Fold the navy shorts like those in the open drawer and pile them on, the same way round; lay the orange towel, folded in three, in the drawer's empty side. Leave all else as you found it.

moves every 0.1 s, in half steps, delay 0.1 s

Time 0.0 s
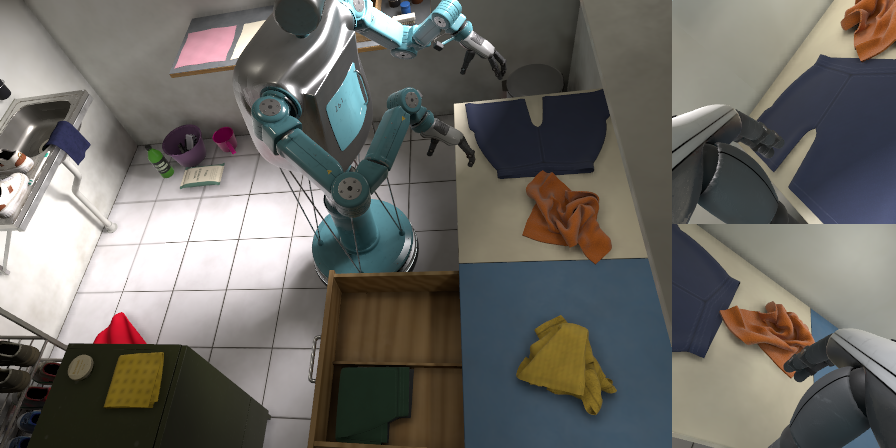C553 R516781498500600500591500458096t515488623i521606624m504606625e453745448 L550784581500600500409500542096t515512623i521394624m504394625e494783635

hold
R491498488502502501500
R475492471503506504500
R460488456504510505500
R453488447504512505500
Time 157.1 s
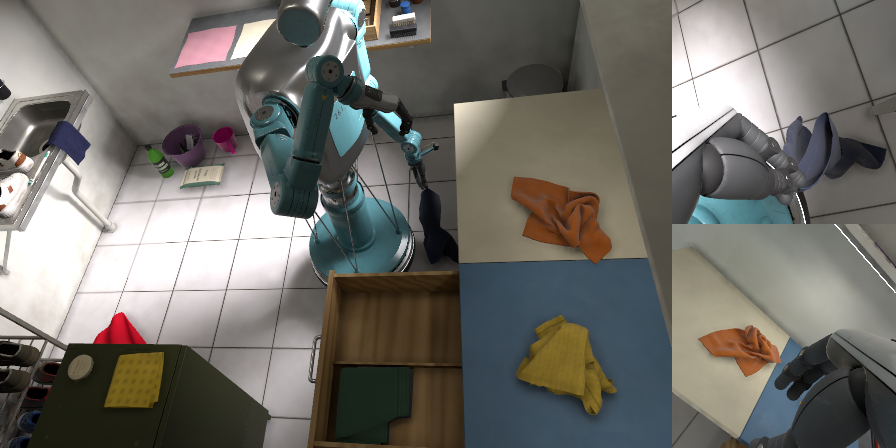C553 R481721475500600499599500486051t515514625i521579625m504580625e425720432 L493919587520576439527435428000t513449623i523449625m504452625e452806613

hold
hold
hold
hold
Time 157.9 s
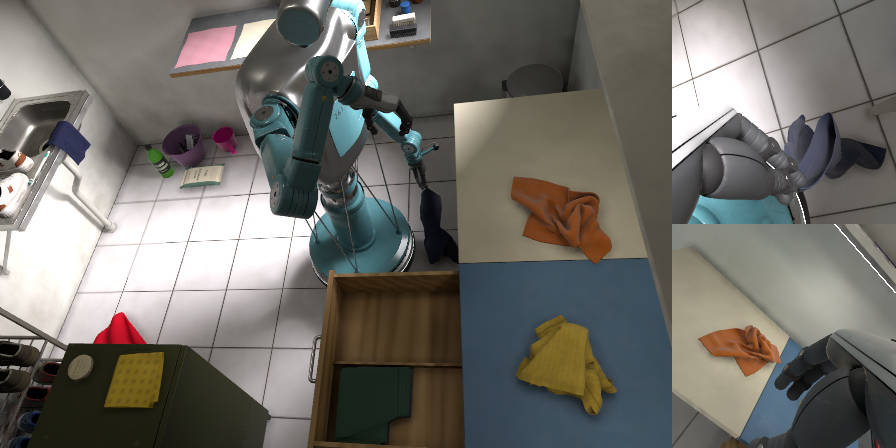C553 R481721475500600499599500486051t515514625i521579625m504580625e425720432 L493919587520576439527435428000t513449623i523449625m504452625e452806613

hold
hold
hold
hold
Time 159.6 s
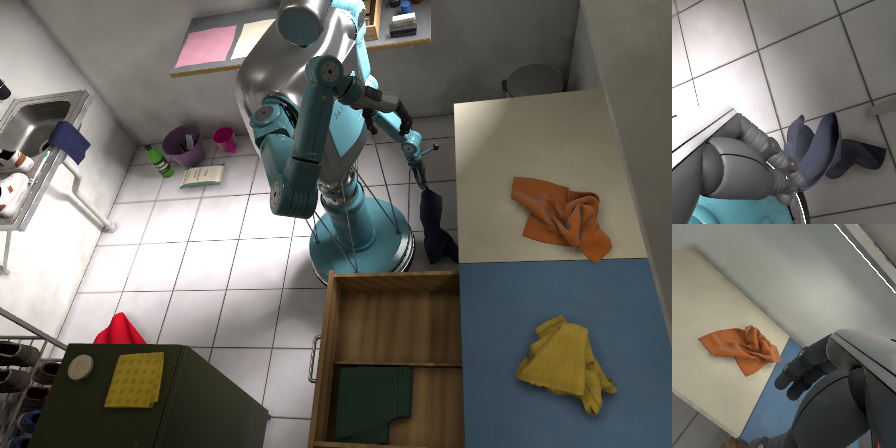C553 R481721475500600499599500486051t515514625i521579625m504580625e425720432 L493919587520576439527435428000t513449623i523449625m504452625e452806613

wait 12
L499490497501504498500t507465479i495525486
L498478495501508498500t506468482i496523488m502513493
L497466494504512497500t506471484i496521489m502512493e467496523
L498458492504516497500t506473486i496520490e469494536
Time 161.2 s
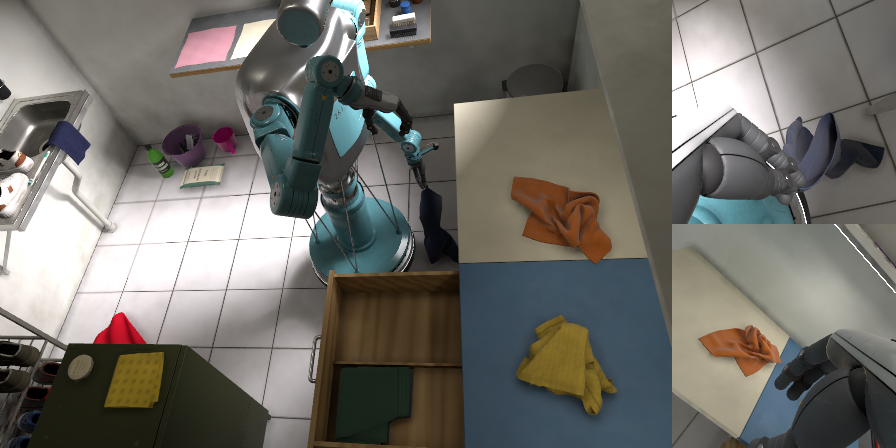C553 R481721475500600499599500486051t515514625i521579625m504580625e425720432 L493917586519577438524436427000t513449623i523449626m503452625e449806614

L499448490503518495500t505475487i497518491m503511494e474494547
L499442486503522495500t506478489i498517492m503510495e481492556
L498434483506526494500t505478489i497516492e492490561
L499424481506530494500t502508503i500498501m502497500e501488564
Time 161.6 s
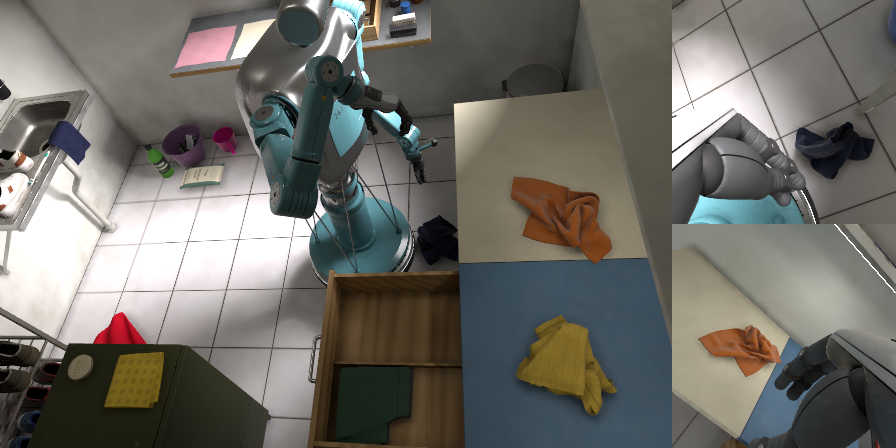C553 R481721475500600499599500486051t515514625i521579625m504580625e425720432 L492906584513578439512438423000t513446622i522451625m502453625e443805623

L500414479506532494500t502510502e502486556
L502408476507536492500t502510502e499488543
L504404475507538492500e502490533
L507402474507538492500t501504500i499504499m500500499e507492529
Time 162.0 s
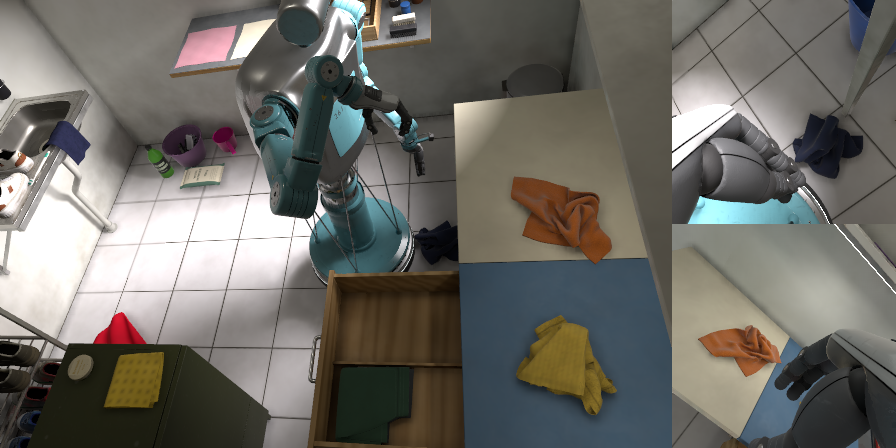C553 R481721475500600499599500486051t515514625i521579625m504580625e425720432 L492888580503581441490442419000t514448622i523448626m504451625e443802635

L507402474507538492500t500505500i499503499m500499500e516494525
L509402475507538492500t500507501i500501500m499498501e524496520
L510402473507538492500t499508501i500499500e530498512
L510402473507536492500t499506501i501498501e537502504
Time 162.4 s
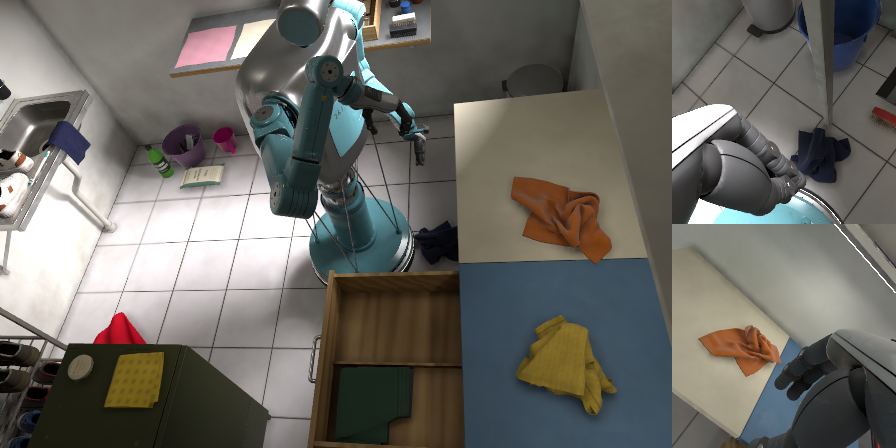C553 R481721475500600499599500486051t515514625i521579625m504580625e425720433 L493865574492584447462448424000t514450621i523450626m503452624e447801640

L515400472506536494500e543506496
L517400468506536494500t499505500i501499500e552508485
L520400468506536494500t498505500i501499500e560508473
L522406468506532494500i501498500e562508465
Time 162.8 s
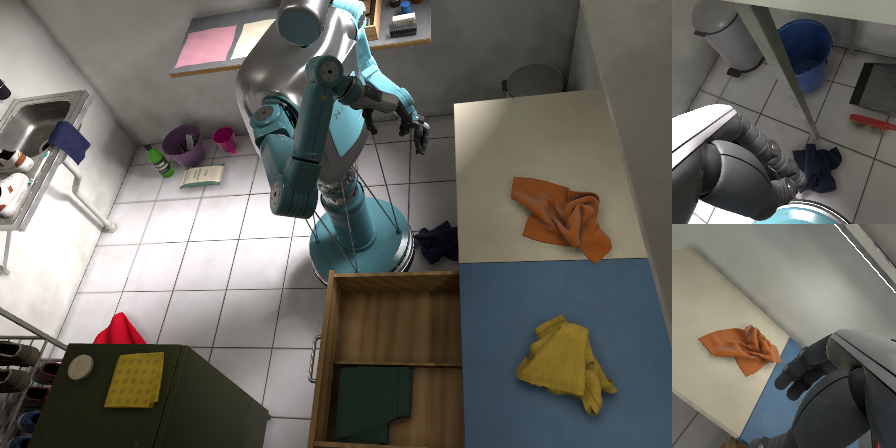C553 R481721475500600499599500486051t515514625i521579625m504580625e425720433 L495846569484587453443453433000t514451620i523449626m503452624e454802639

L519428474504524497500t498505501i501498501
L512452482501516498500t497505501
L510462481499512497500e550496488
L510464478499512497500e629462518
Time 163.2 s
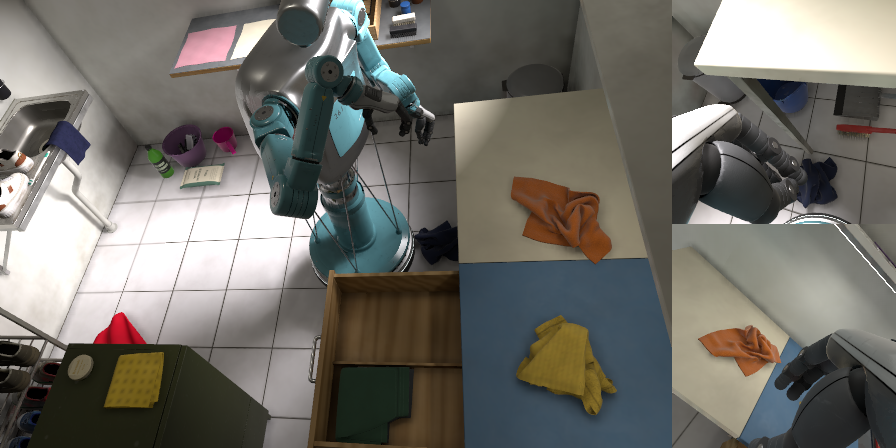C553 R481721475500600499599500486051t515514625i521579625m504580625e425720432 L498829563479589459429457444000t514453619i525447627m503452625e468803632

L510468490501510498500e659438529
L514464499503510499500e637432515
L518442487503516499500e630422491
L526422478502520496500i499501499e628406474
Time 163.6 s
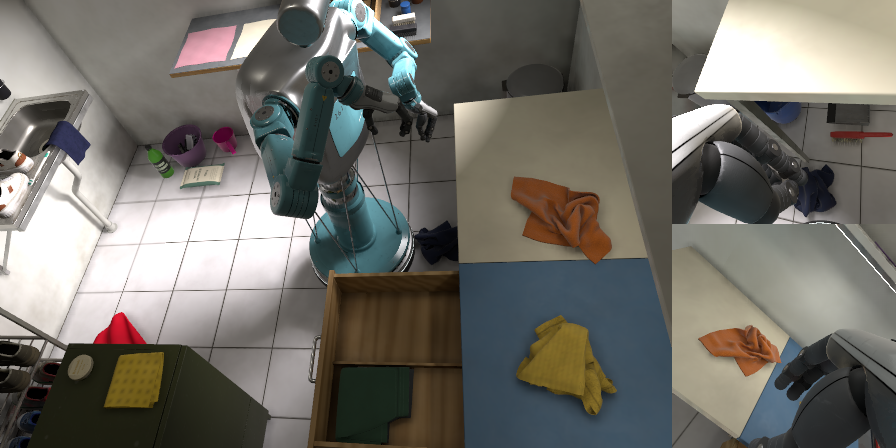C553 R481721475500600499599500486051t515514625i521579625m504580625e425720433 L501821561478589461424459450000t514454619i525448626m503451625e499789634

L531412476503520495500e613400468
L535408478502520492500e590404469
L538404480500520491500t498501501e572406476
L540406481499518490500e561400483
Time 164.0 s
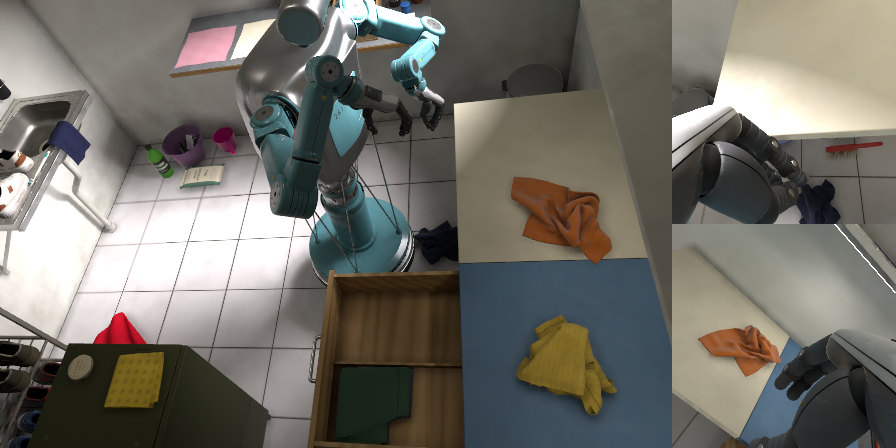C553 R481721475500600499599500486051t515514625i521579625m504580625e425720432 L508803556478592466415465461000t513455620i524449625m503450626e519768628

L542408482499514490500m500501499e552394492
L545408484498512487500t498501501e540388497
L547408485496510486500i499501500e529388505
L549410485494506485500e518390512
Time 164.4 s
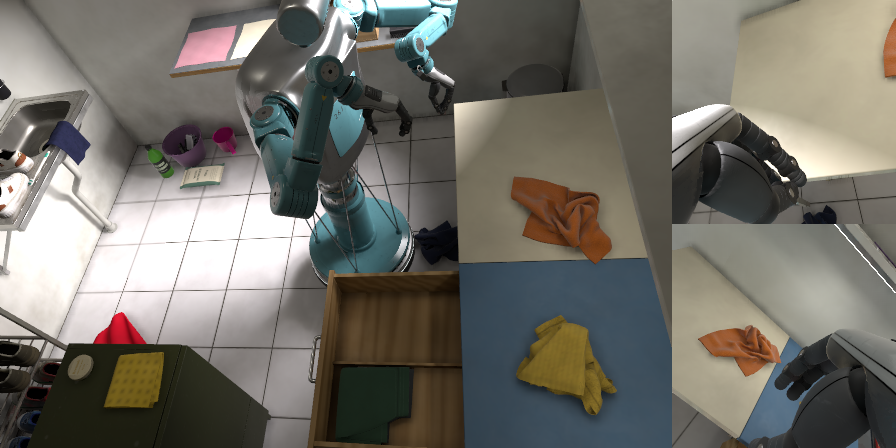C553 R481721475500600499599500486051t515514625i521579625m504580625e425720433 L517783552483593467408473471000t513455620i524448626m503450625e528745627

L552410487494504485500e508400514
L552410487492504485500i500502500e501422512
L555414487492502486500e497446510
L555416487490500485500
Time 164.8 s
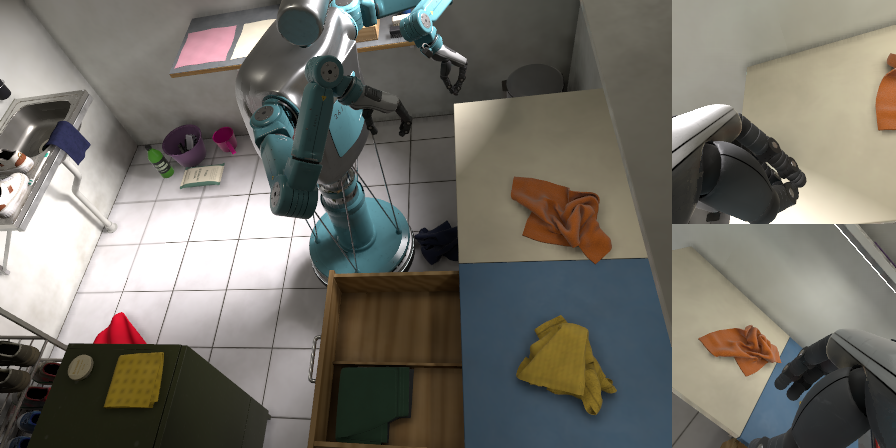C553 R481721475500600499599500486051t515514625i521579625m504580625e425720433 L527766550490593464405480475000t513455621i523448626m503450625e529730629

L554418488489498483500i499502499
L554418488489496483500
L556420489488496484500
L558422490485496485500
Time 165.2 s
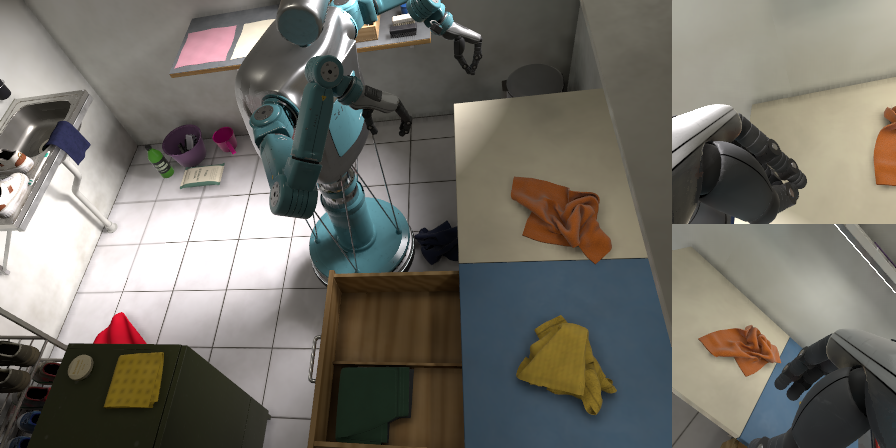C553 R481721475500600499599500486051t515514625i521579625m504580625e425720432 L541746546503590456404490474000t512455621i523450625m503450625e528722629

L561424492484494484500m500501500
L562426495484492484500e496476500
L562428495485492485500e496474500
L561430497485492485500
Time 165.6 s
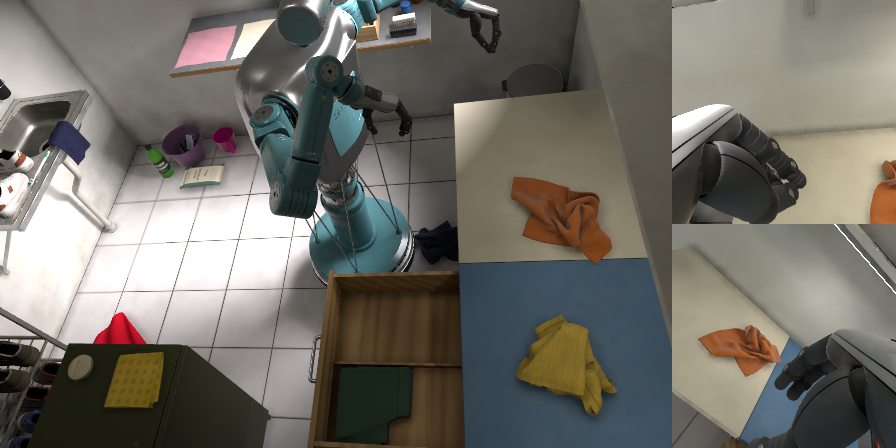C553 R481721475500600499599500486051t515514625i521579625m504580625e425720432 L554729545514584447404497471000t512455621i523450625m502450626e527717630

L558436497485494485500
L556444498485494485500i499502499
L551450498486494488500
L546456500490494490500
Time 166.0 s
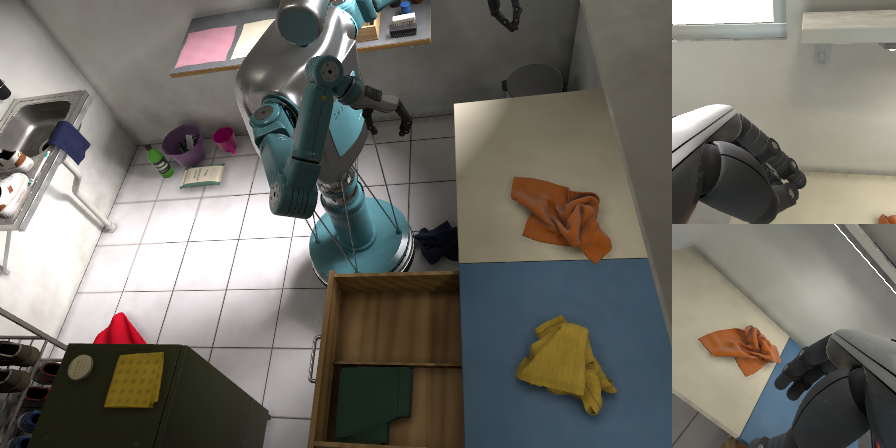C553 R481721475500600499599500486051t515514625i521579625m504580625e425720432 L567716544524576440406503466000t512455621i523450625m502450626e527715629

L538464500491494491500i499502500
L532470499493496492500
L526476498494498494500
L521482500494498494500
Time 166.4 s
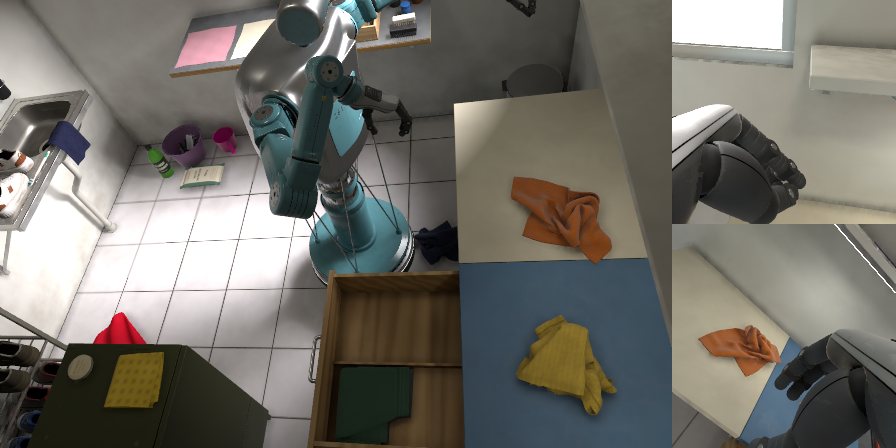C553 R481721475500600499599500486051t515514625i521579625m504580625e425720432 L574709544530571437407506463000t512455621i522449626m502450626e527714627

L513490500
hold
L500500500
hold
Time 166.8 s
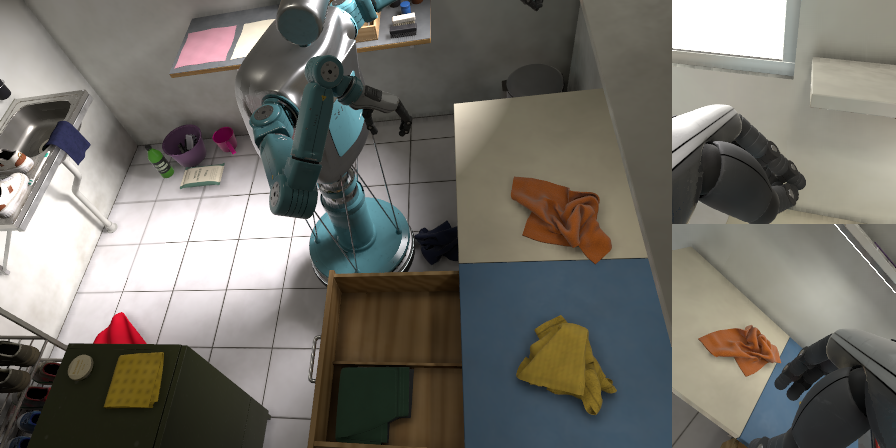C553 R481721475500600499599500486051t515514625i521579625m504580625e425720432 L577706543532569435408508462000t512455621i522450626m502450626e527714627

hold
L493506501502500501500
L484514500503502504500
L475524500506502506500t499502500i501500500m501499500
L469530499508504507500t499506501i500498500m500497500
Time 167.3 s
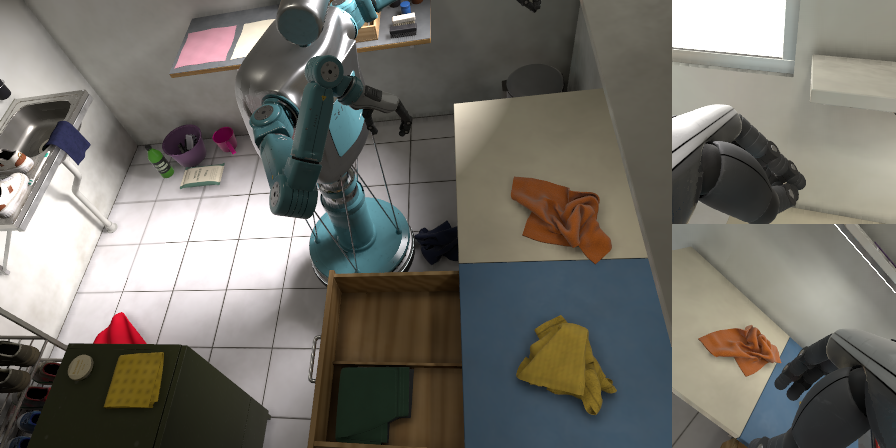C553 R481721475500600499599500486051t515514625i521579625m504580625e425720432 L576708543531570435407507463000t512455621i522450626m502450626e527714627

L462536498509504509500t499513501i501490502m500490501
L457542499509504509500t499508501i500494501m500496500
L450550500512506511500t501509501i500490501m501492500
L444556502514506512500t502502501i500491501m501498499
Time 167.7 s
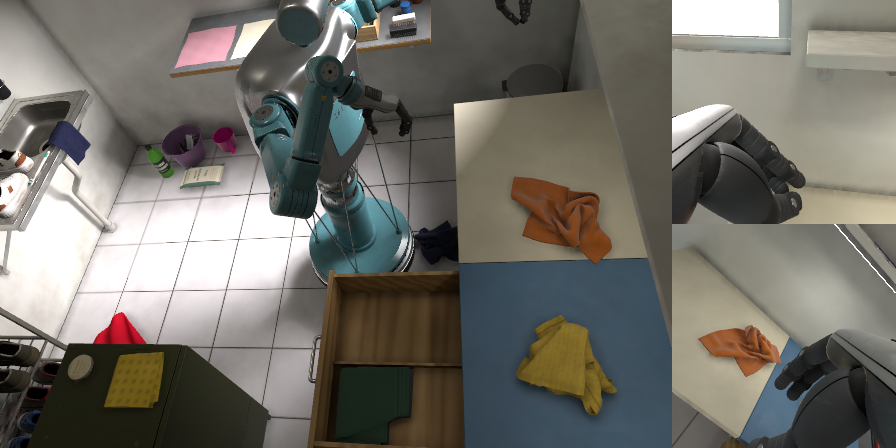C553 R481721475500600499599500486051t515514625i521579625m504580625e425720432 L566717543525576440406504466005t511465622i522448626m503443626e527717628

L440564502515506515500t502507501i500487500m501492499
L437568502515506515500t502501501i500494499m500499500
L438572505516508516500t501505501i500492498m500494500
L437574507516508516500t501500501i500497499m500499500
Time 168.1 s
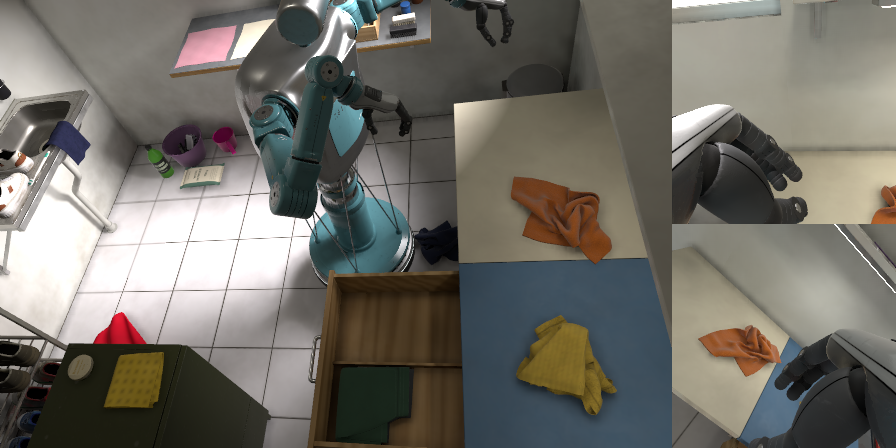C553 R481721475500600499599500486051t515514625i521579625m504580625e425720432 L553731544514584447404498470017t513470623i521439626m504438626e528720629

L441576509514506517500t501506501i500493500m500493500e502518501
L442576510514506517500t501501500i500498500m500498500e501514503
L443578512514506517500t501507500i500493500m500493500e499506506
L444578515512506516500t501501500i500499499m501499499e498508508
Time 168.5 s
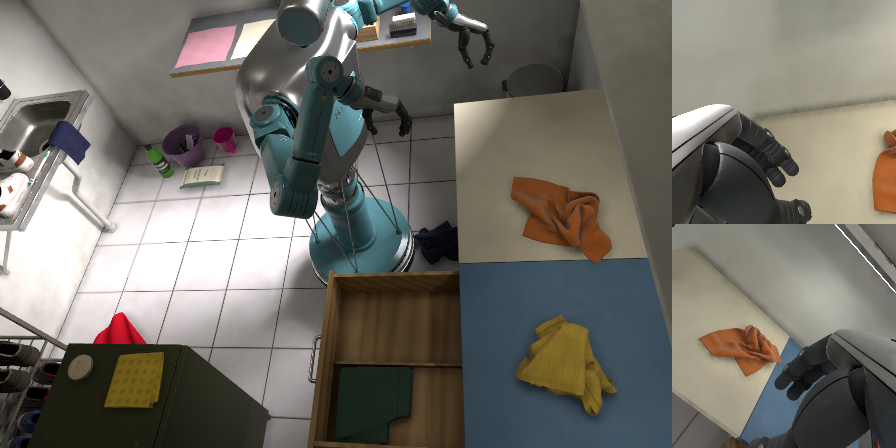C553 R481722475500600499599500486051t515514625i521579625m504580625e425720432 L541745546504589455404491474026t514474624i522433626m504433626e528723629

L445580518512506516500t501506501i500494500m501494500e499516506
L445582518512504516500t501501500i500498500m500499500
L445584518510504515500t500507500i500493500m500493500
L445584518510504515500t500501500i500499500m500499500
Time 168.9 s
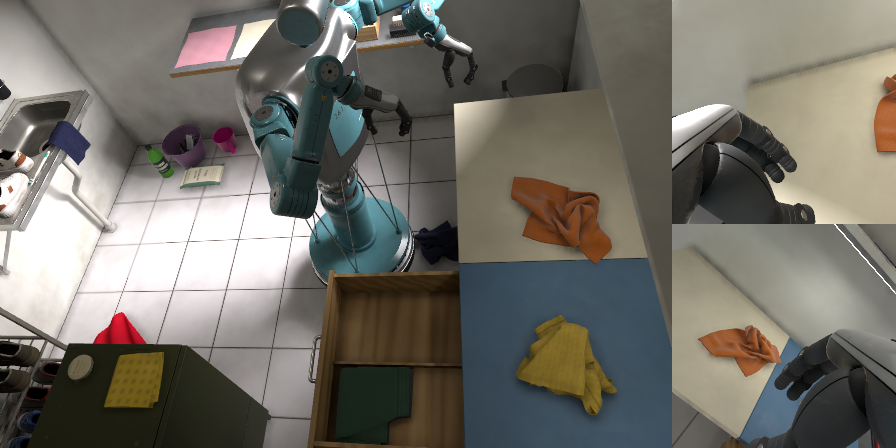C553 R481721475500600499599500486051t515514625i521579625m504580625e425720433 L527765551491593464405481476034t515478624i522428626m504428625e528729631

L447586519508504514500t500506500i500494500m500494500
L447588519508502514500t500501500i500499500m500499500
L451590519508502514500t500507500i500493500m500493500
L455590516507502513500t500501500i500499500m500499500e495546502
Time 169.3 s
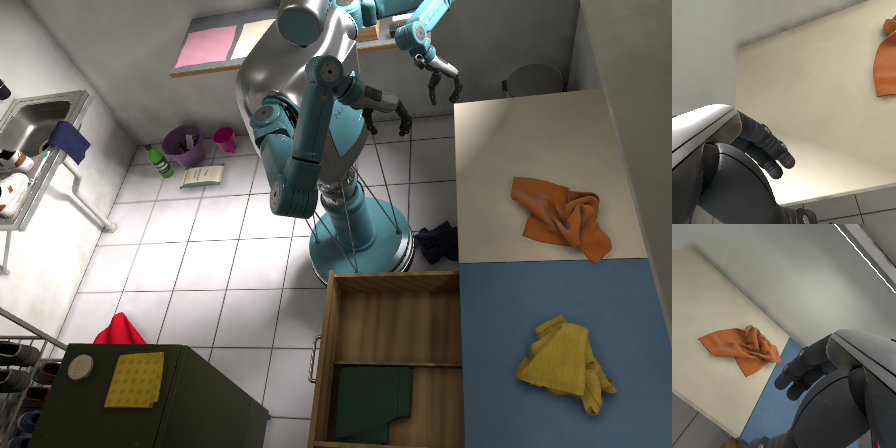C553 R481721475500600499599500486051t515514625i521579625m504580625e425720433 L517781554482593469406474477043t515482624i522424626m504424625e528737630

L457590516506502510500t500506500i499494500m500494500e494546503
L459590517504502509500t500501500i499499500m500499500e490548501
L464592517504500509500t500507500i500493500m500494500e487550507
L469594520505500507500t500502500i500499500m500499500e485550508
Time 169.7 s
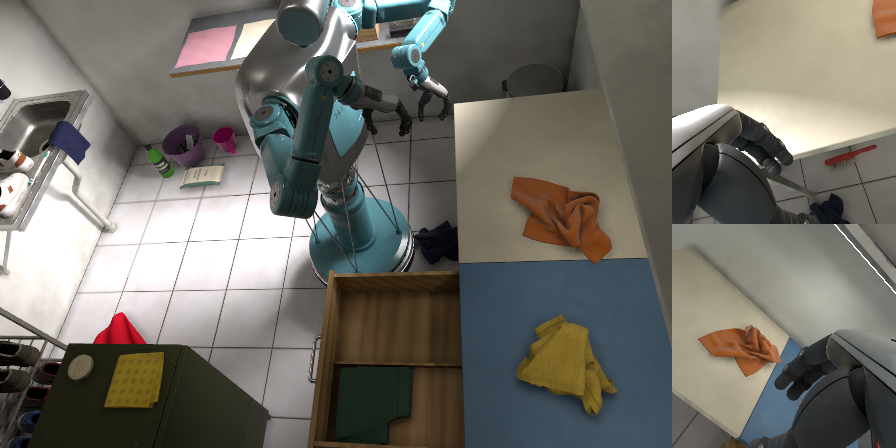C553 R481721475500600499599500486051t515514625i521579625m504580625e425720433 L506803559473593474408467477052t515487624i521419626m504419625e526750631

L471596521503502506500t501507500i500494500m500494500e481550510
L471598523503500504500t501502500i500499500m500498500e479548514
L475598525503500504500t500507500i500493500m500493500e476546514
L477598526t500502500i500498500m500498500e476544514
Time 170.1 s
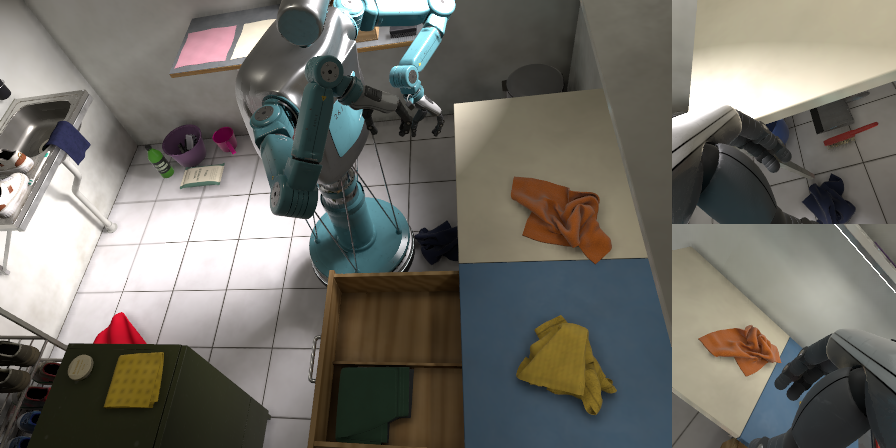C553 R481721475500600499599500486051t515514625i521579625m504580625e425720433 L500822563470592477410464476062t515492625i521415626m504415625e523758633

L480598528503500504500t500507500i500493500m500493500e476542514
L485598528t500503500i500498500m500498500e475538512
L488600526502500501500t500508500i500493500m500493500e477536505
L491600525504500502500t500503500i500497500m500497500e478536499
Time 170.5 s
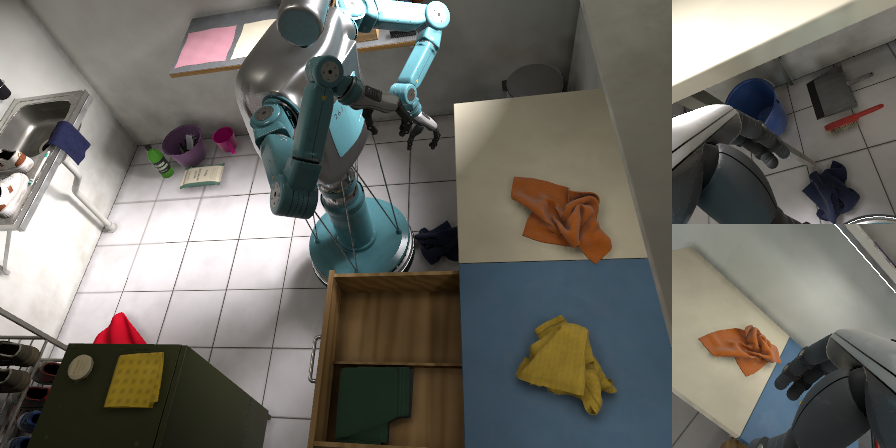C553 R481721475500600499599500486051t515514625i521579625m504580625e425720433 L496846569467592479410462476073t515498625i521409626m504409625e516769635

L497598523t500507500i500492500m500492500e478534495
L500596521504500502500t500503500i500496500m500497500e479534493
L504592522504500502500t500507499i500493499m500492499e481532490
L504588522504500502500t500503500i500497500m500496500e482530488
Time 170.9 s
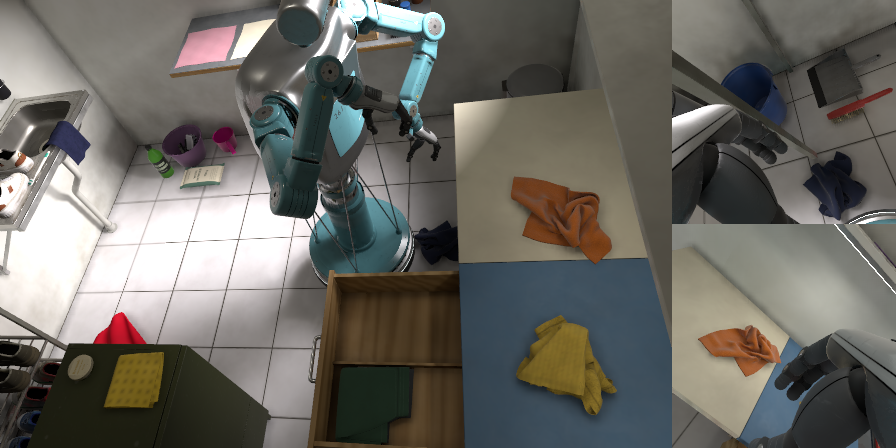C553 R481721475500600499599500486051t515514625i521579625m504580625e425720432 L495867574465592481411461475087t515504625i521402626m504402626e512776634

L506578522504500502500t500508498i500493498m500492499
L506568519504500502500t500503499i500499500m500499500
L505558516504498502500t500505498i500496498m500494499
L506550515i500497499m500499500
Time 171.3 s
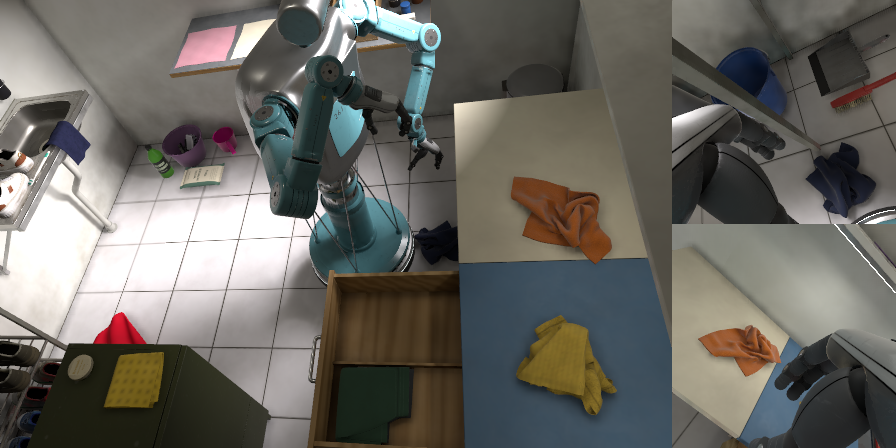C553 R481721475500600499599500486051t515514625i521579625m504580625e425720433 L496883578464592484412460474096t515510623i521398625m504396625e508782631

L505538512502500501500t500505498i500493497m500494499
L504528509t500508496i500488494m500492496e496508486
L503516504
Li500493495
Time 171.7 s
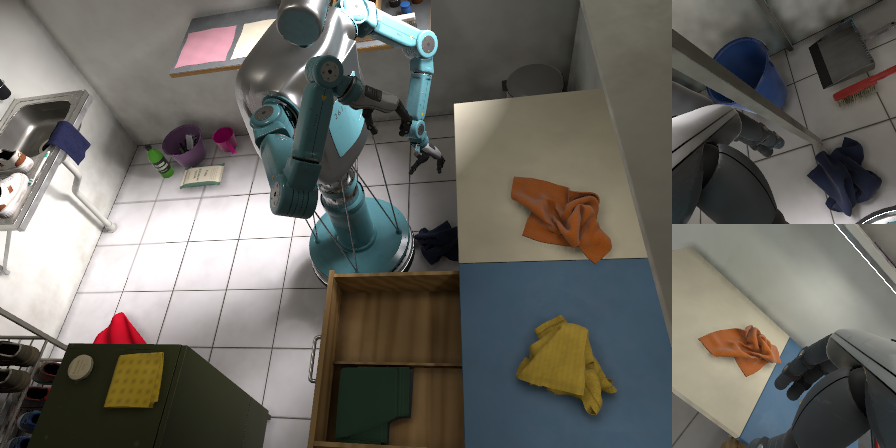C553 R481721475500600499599500486051t515514625i521579625m504580625e425720433 L497890581463592485412460474096t515516621i521394624m504390624e506784629

Lt502502499i500496497
hold
hold
R500504500 L500504500e494508506
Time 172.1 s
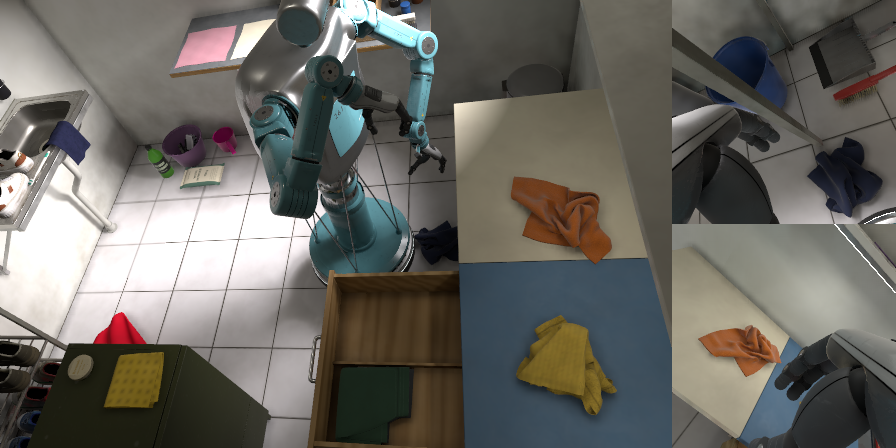C553 R481721475500600499599500486051t515514625i521579625m504580625e425720432 L497891581463592485412460474096t517520619i521387620m504386621e506784629

R500512500e505514498 L500512500t498500500e484522516
R503520499e510524499 L499522502e479536523
R503528499e513532498 L499528502e480544524
R503536499e514538496 L500536500500500500500e482550520
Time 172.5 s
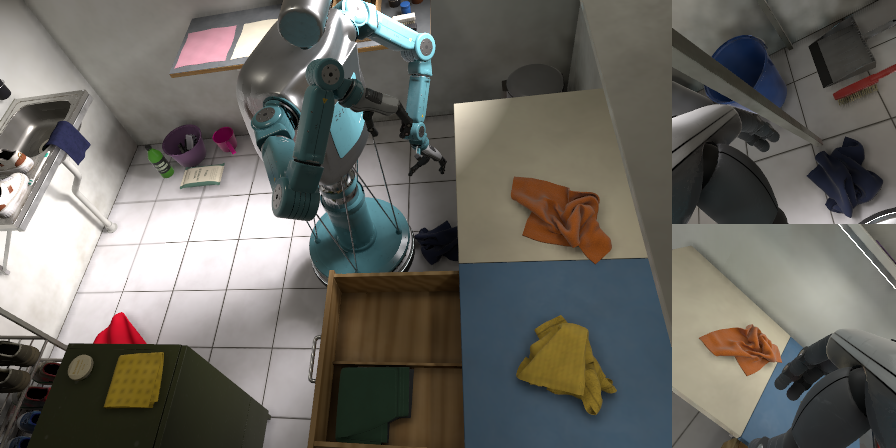C553 R481724475500600500599500486051t515514625i521579625m504580625e426723432 L497894581463592485412460473096t516521619i521386620m504386621e504788631

R501544498e512544495 L500542500e482556517
R500550500e511548492 L500550500e479560514
R500554500502500501500e509550491 L499554502500500500500e481560510
R501550498e511548492 L499550502e485556508
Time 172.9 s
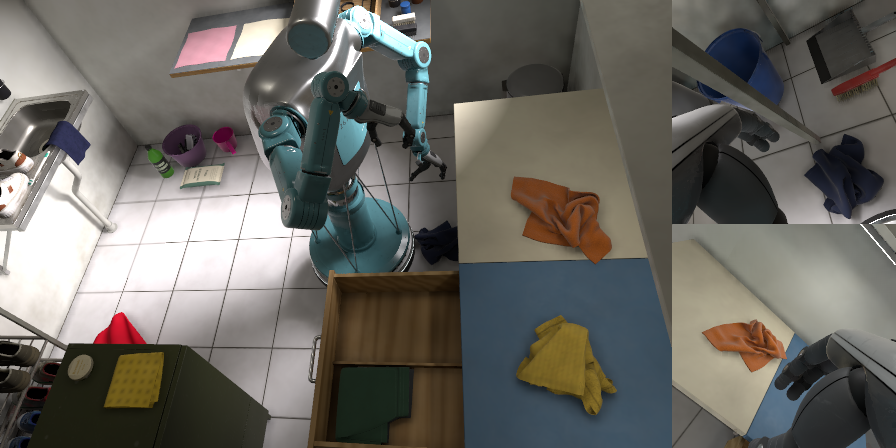C553 R481735474500600499599500486051t515514625i521579625m504580625e429735431 L497904581462592485412460473096t515521619i521386620m504386621e499803635

R501542498e515542494 L498540499e491550509
R502538501e515538494 L498538499500500500500e493548508
R502540501499500502500e515538494 L500542500e493548508
R500544500e515542494 L500544500e492550507
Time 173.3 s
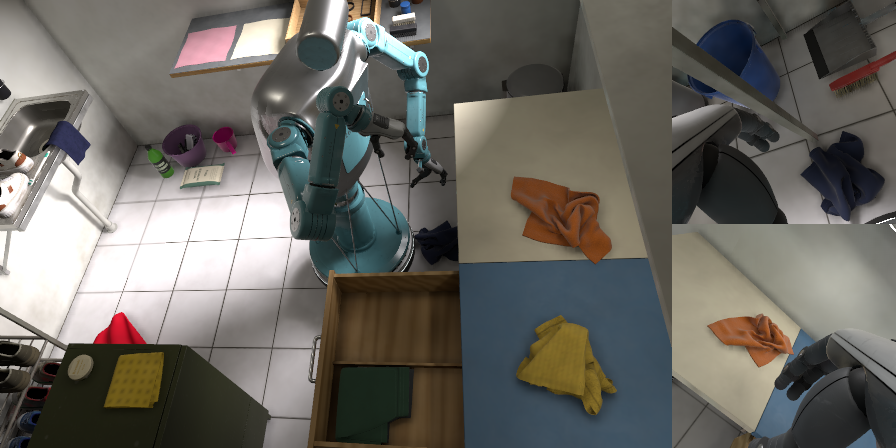C553 R482743474500600500599500486051t515514625i521579625m504580625e431742429 L496912581462591486412460473096t515521619i521386620m504386621e497811636

R500546500e513544493 L500544500e492550507
R500542500e511540492 L497542501e494548506
R501538498e511536492 L500540500e496546507
R501542498e509538491 L500542500e494548506
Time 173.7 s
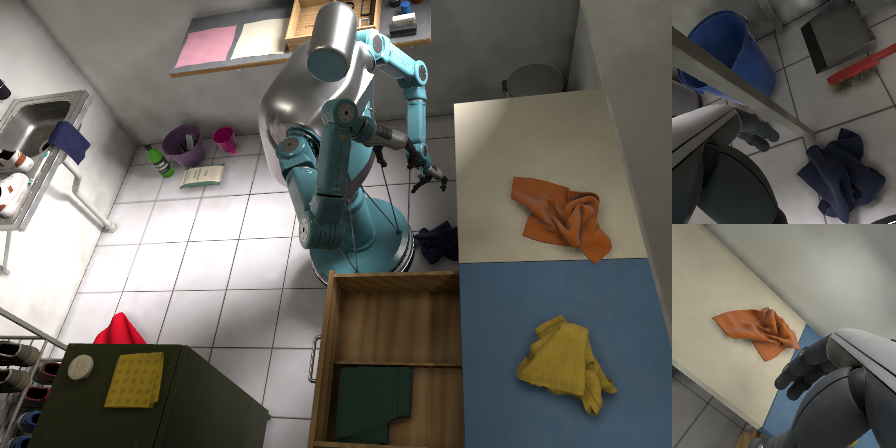C553 R482753474499600500599501486051t515514625i521579625m504580625e434751428 L496922581462591486412460473096t515521619i521386620m504386621e496822638

R500546500e507540490 L500544500e491550504
R500544500e509538491 L500542500e493548505
R500538500e511536492 L498540499499500502500e495546504
R500542500e509536491 L500542500e494546503
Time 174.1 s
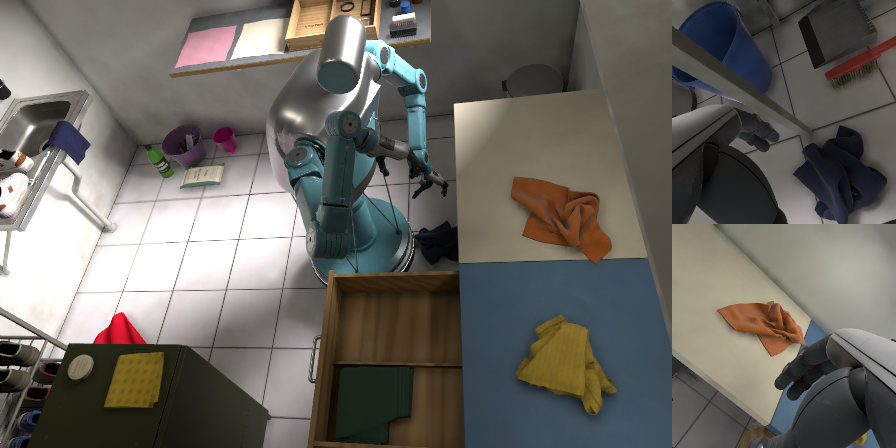C553 R482763474499600500599501486051t515514625i521579625m504580625e436761426 L496932581462591486413459473096t515521619i521386620m504386621e494834639

R500542500e507536490 L500542500e494546503
R500542500e509536491 L498542499e492546502
R502540501e511536492 L500540500e494544503
R500540500e509534491 L500540500e492544502
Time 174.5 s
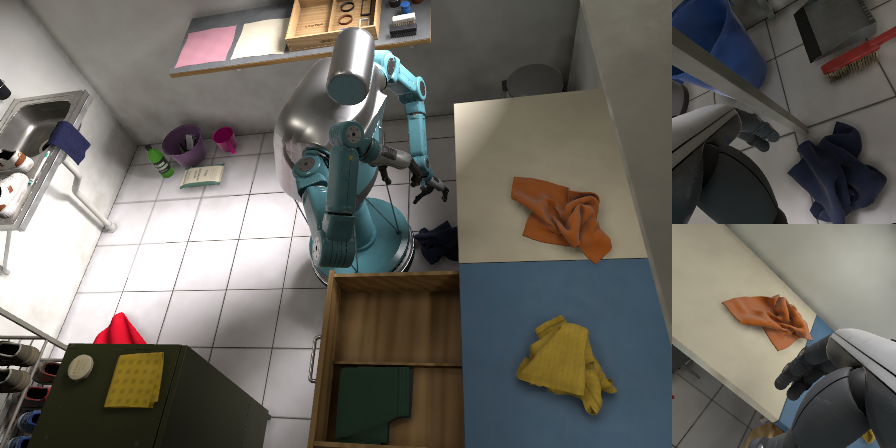C553 R482772474499600500599501486051t515514625i521579625m504580625e438769424 L496941581461591485413459474096t515521619i521386620m504386621e493844640

R500538500e511534492 L502538501e494544503
R500540500e511536492 L498542499e490546501
R500540500e511536492 L500542500e490546501
R498540499e509536491 L500540500e490544501
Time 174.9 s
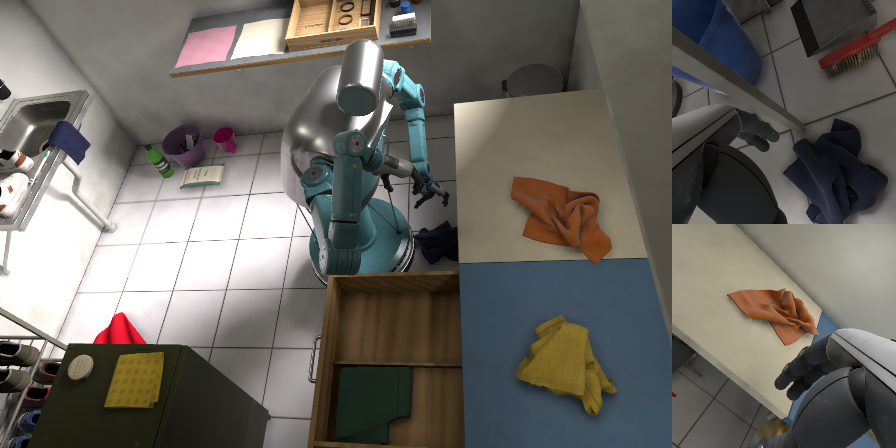C553 R482779474499600500599501486051t515514625i521579625m504580625e440774422 L496949581461591486413459474096t515521619i521386620m504386621e492851640

R498540499e509534491 L500540500e490542501
R499540502e511534492 L501540498e487544500
R499540502e511534492 L500540500e484544500
R499540502500500500500e511534492 L502540501501500498500e484542500
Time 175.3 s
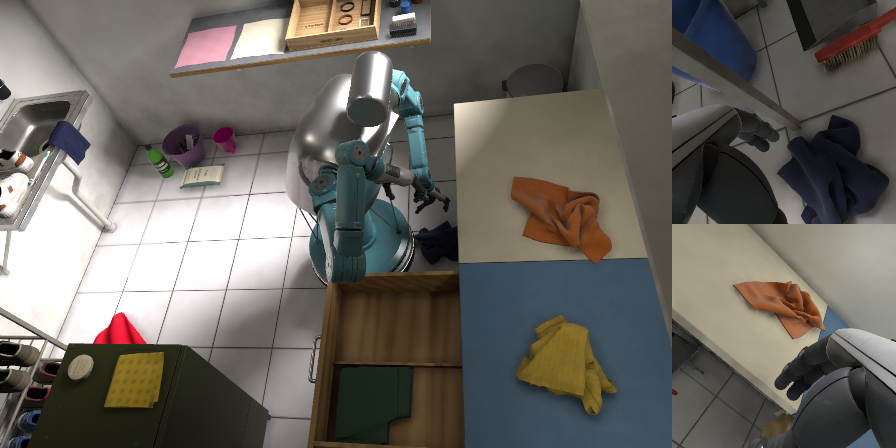C553 R482789474499600500599501486051t515514625i521579625m504580625e442783420 L496958581461591485413459474096t515521619i521386620m504386621e488863641

R497536501e513530493 L503536499e481540501
R497528501e516526495 L503528499e482538504
R497518501500500500500e513518498 L501520498498500499500e478526504
R499510502 L501512498e475514500
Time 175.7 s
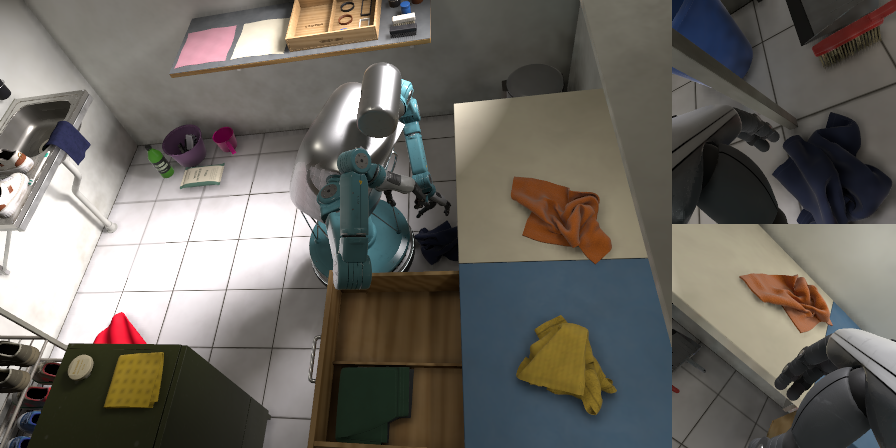C553 R481796474500600500599500486051t515514625i521579625m504580625e445789419 L497965581462591486413459473096t515521619i521386620m504386621e484870641

R497502501 L501504498499500497500e479504498
R500502500500500500500 Le488502496
hold
L499502502
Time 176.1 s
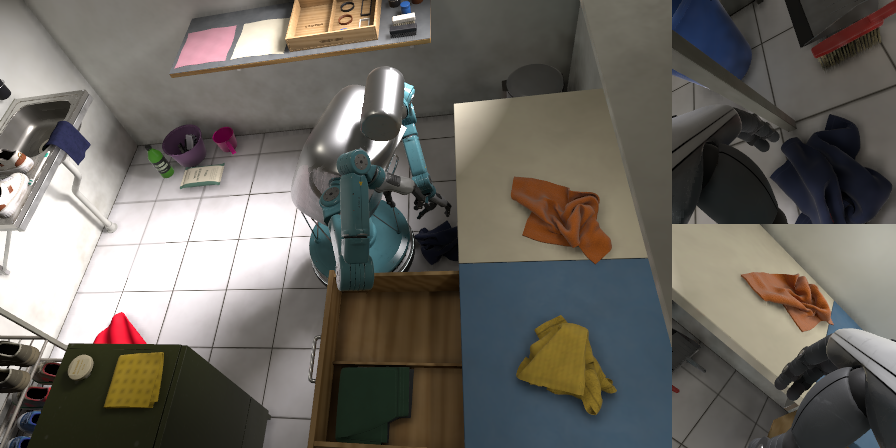C553 R481796475500600499599500486051t515514625i521579625m504580625e445789419 L497966581463592485412460474096t515521619i521386620m504386621e482871641

hold
L498502504500502500500
L495506504501510503500
L492510507501518503500
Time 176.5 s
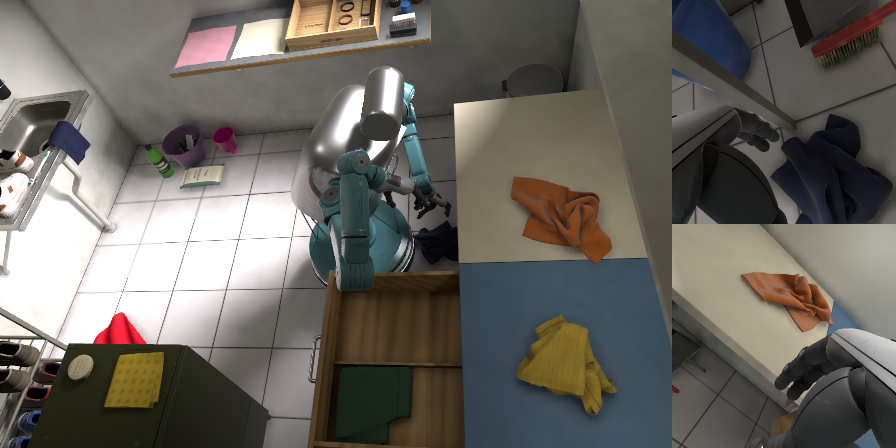C553 R481796475500600499599500486051t515514625i521579625m504580625e445789419 L497966581463592486412460475096t515521619i521386620m504386621e482871641

L489514508501524503500
L487514511501528503500
L487516511501532503500
L486516513502534505500
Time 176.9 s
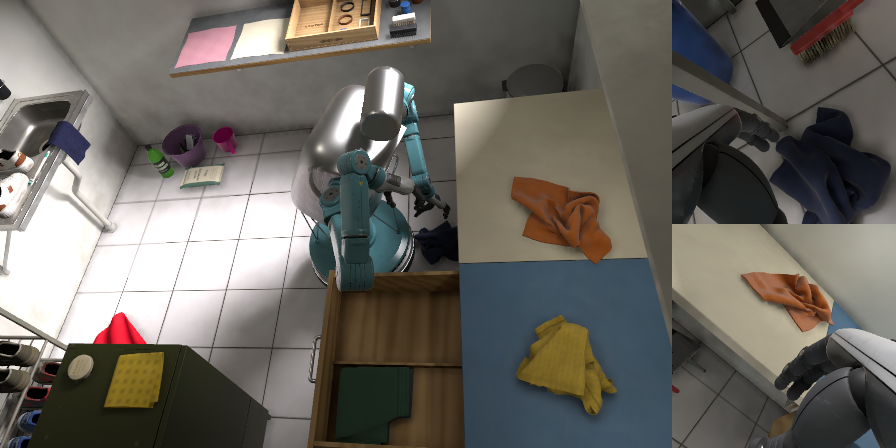C553 R481796475500600499599500486051t515514625i521579625m504580625e445789419 L494969583459591494409458491096t515521619i521386620m504386621e484870642

L485516510502536505500
L487518511501536503500
L487518511501536503500
L491516509502536505500
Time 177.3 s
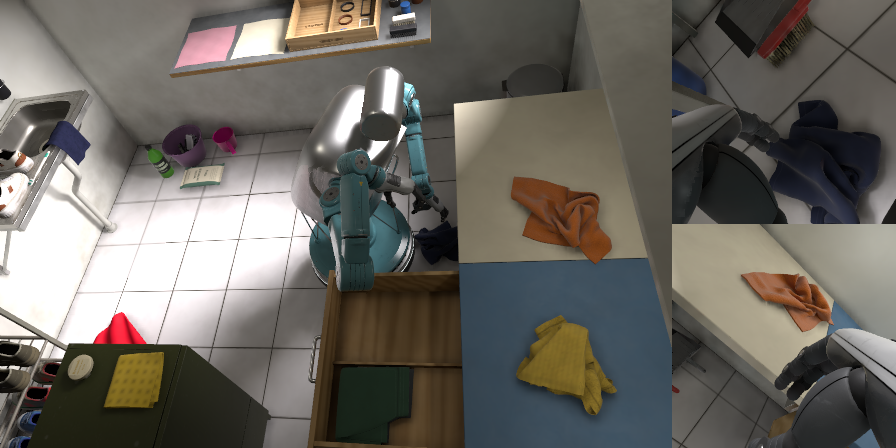C553 R481796475500600499599500486051t515514625i521579625m504580625e445789419 L491973587456590508412456518096t515521619i521386620m504386621e488870642

L492516507502536505500e529502493
L493516505503536504500e528502490
L493516505503536504500
L495514504503530504500
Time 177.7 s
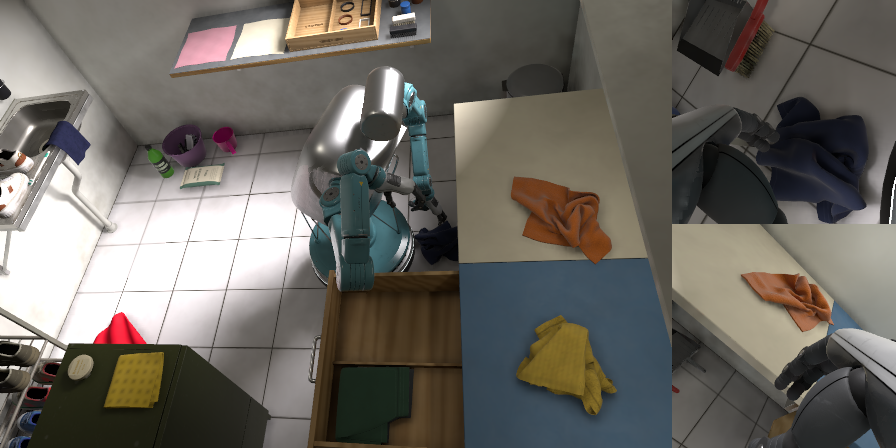C553 R481796475500600499599500486051t515514625i521579625m504580625e445789419 L489976588457588520420453537096t515521619i521386620m504386621e493870640

L497508501502516501500
hold
hold
hold
L499506502501514503500
